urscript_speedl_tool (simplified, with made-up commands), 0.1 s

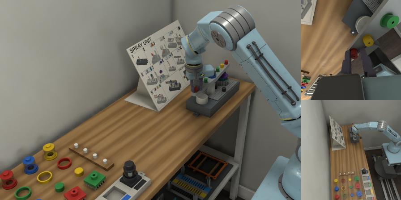R 145 669 1145, 3 100 5, 98 -4 22, 21. Base. Camera 807, -2 53 85, 100 4 0

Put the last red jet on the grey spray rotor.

speedl(in_tool([0.003, -0.002, -0.055, 0.09, -0.09, 0.00]), a=5)
rq_move(182)
set_base([0.000, 0.000, 0.00])
